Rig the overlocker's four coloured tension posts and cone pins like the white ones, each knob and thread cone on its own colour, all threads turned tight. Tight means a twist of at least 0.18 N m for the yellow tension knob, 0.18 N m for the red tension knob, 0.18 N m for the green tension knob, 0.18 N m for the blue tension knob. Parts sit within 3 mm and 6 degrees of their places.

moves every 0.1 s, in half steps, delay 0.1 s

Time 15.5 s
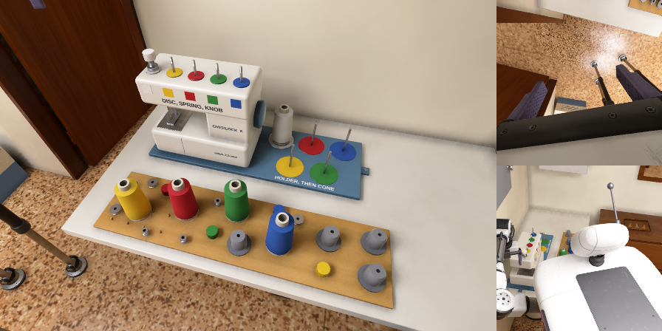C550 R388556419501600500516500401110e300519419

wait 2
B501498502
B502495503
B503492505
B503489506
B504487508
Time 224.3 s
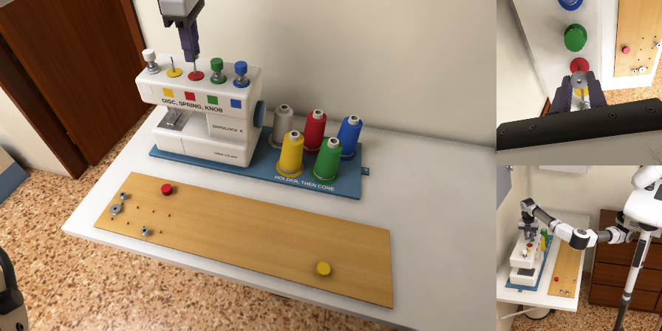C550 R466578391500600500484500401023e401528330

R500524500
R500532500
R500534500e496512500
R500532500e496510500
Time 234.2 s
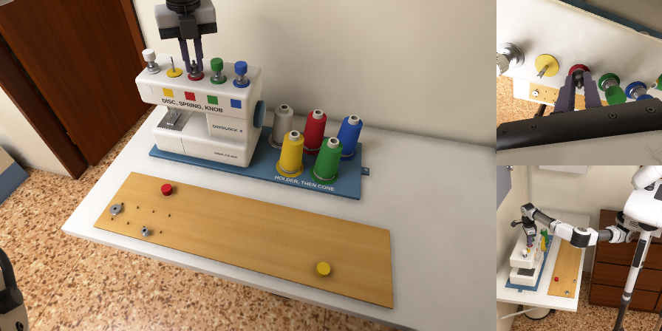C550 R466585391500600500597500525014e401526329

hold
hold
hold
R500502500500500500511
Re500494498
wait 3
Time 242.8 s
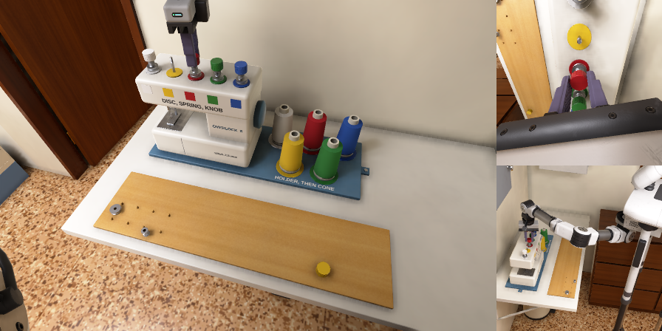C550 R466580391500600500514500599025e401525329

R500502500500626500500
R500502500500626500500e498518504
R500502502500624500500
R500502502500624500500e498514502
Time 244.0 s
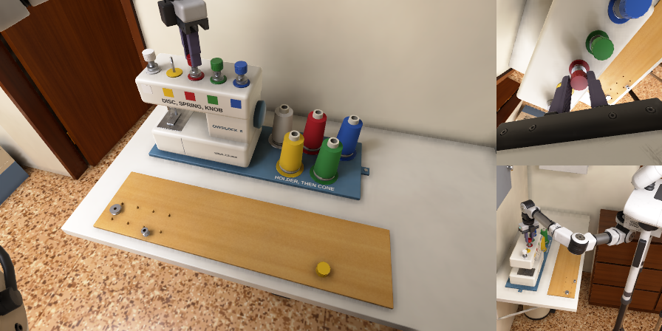C550 R466580391500600500531500405025e400536332

R500502502500624500500
R500502500500624500500e500508502
R500502500500624500500
R500502500500624500500e500508502
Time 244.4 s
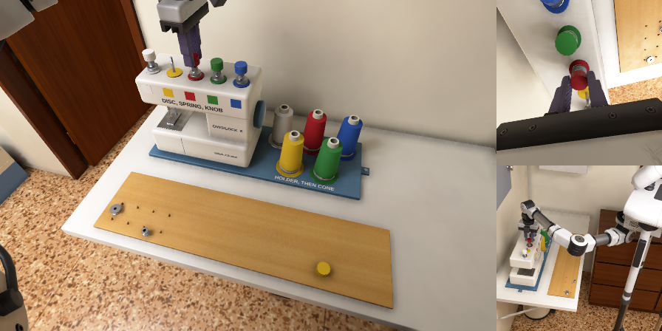C550 R466580391500600500457500410025e400538332

R500502500500624500500
R500502500500624500500e500508502
R500502500500624500500e502502502
R500502500500616500510
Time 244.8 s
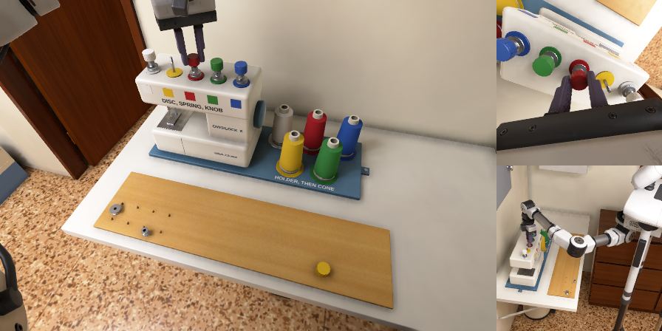C550 R466580391500600500401500484025e400540332

R500502500500578500500
R500502500498534500500
R500502500500508500500
hold
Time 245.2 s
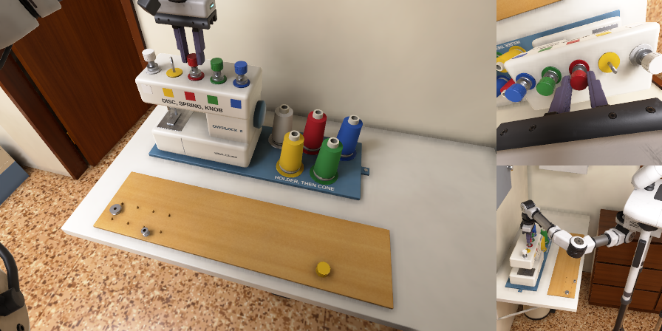C550 R466580391500600500404500529025e401541333

R500502500500500500500
hold
hold
hold
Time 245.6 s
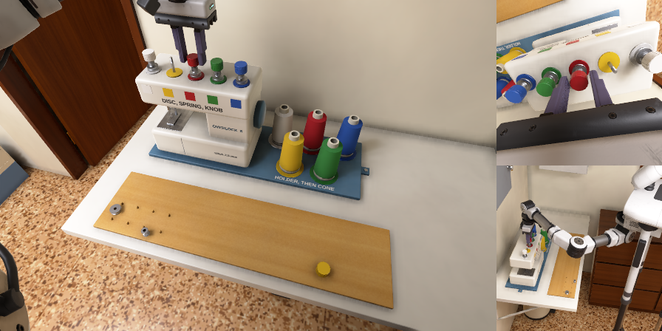C550 R466580391500600500404500529035e401541333

hold
R500500500500452500500e500494500
R500500500500404500500
R500500500500378500500e500486498
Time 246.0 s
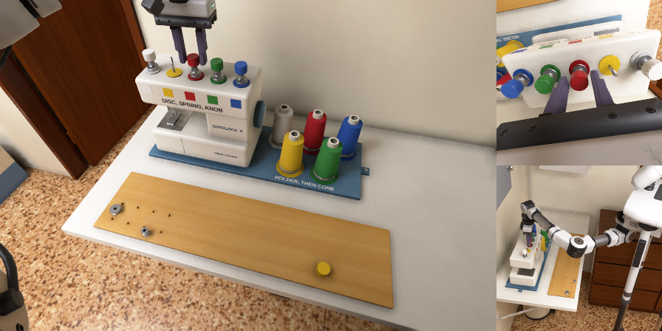C550 R466580391500600500400500509035e400541332

R500500500500376500500
R500498500500376500500
R500498500500376500500e500488498
R500500500500376500500
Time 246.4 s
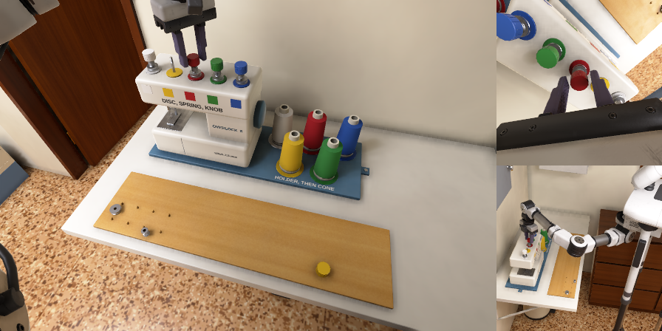C550 R467580391500600500435500424035e400538332

R500500500500376500500
R500500500500376500500e500490498
R500500500500376500500
R498500500500376500500e500486498
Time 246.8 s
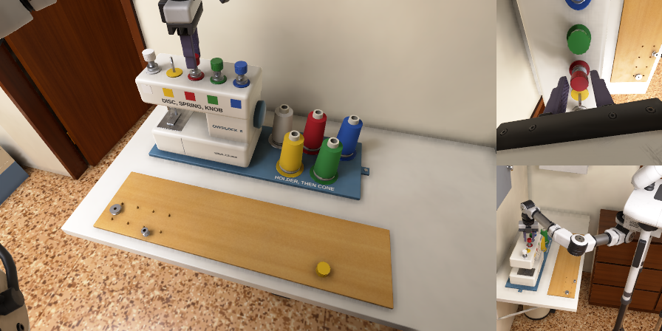C550 R466580391500600500505500400035e400537332

R500500500500376500500
R500500500500376500500e500482496
R500500500500376500500
R500500500500376500500e500484496
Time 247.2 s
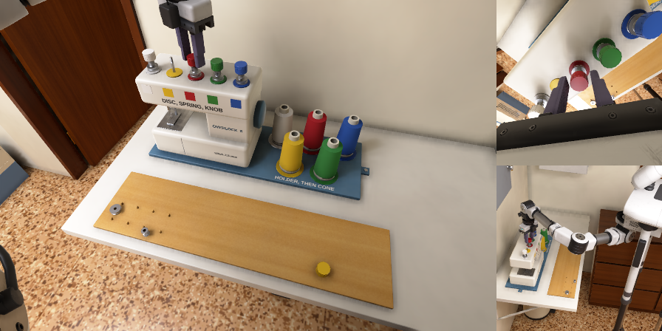C550 R466580391500600500579500439035e400535331

R500500500500376500500
R500500500500376500500e502480496
R500498500500376500500
R500498500500376500500e502480496
